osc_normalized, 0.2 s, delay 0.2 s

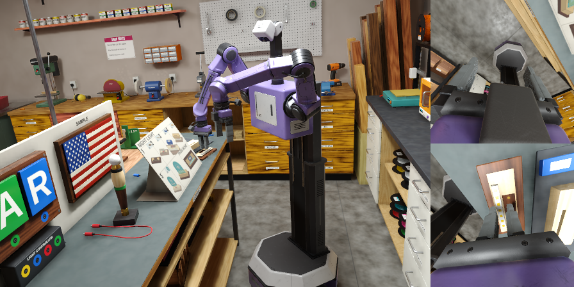R 383 -259 50, 1 0 -100, 61 -79 0, 20. L 453 191 239, 0 0 -100, 0 -100 0, 94. Base. Camera 1063 1565 718, -36 -88 -32, -91 41 -10

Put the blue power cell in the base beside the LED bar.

[0.229, -0.116, 0.018, 0.044, -0.063, 0.000, -0.50, 0.000, 0.000, 0.000, 0.000, 0.000, 0.000, -1.00, 0.000, 0.000, 0.000]
